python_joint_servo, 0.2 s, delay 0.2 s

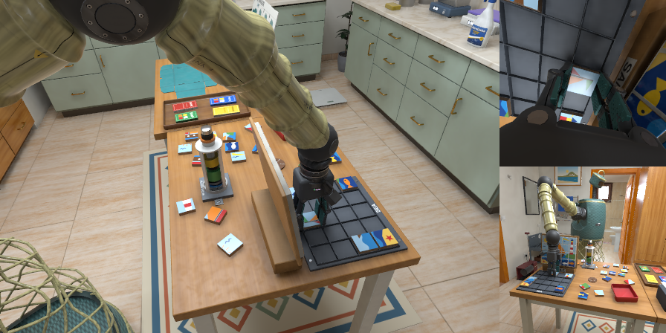R joints 129 45 3 91 -47 -40 -53, 712 -590 33, 0 0 -100, -83 56 0, 45. Torso joints 662. Base. Camera 238 -891 653, 53 57 -63, 70 -71 -6
arm.servo_j([2.250, 0.778, 0.047, 1.585, -0.825, -0.704, -0.918])
arm.gripper.move(0.045)
torso.move(0.662)
base.move(0.000, 0.000, 0.000)

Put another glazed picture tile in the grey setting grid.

arm.servo_j([2.248, 0.777, 0.048, 1.585, -0.825, -0.703, -0.917])
arm.gripper.move(0.055)
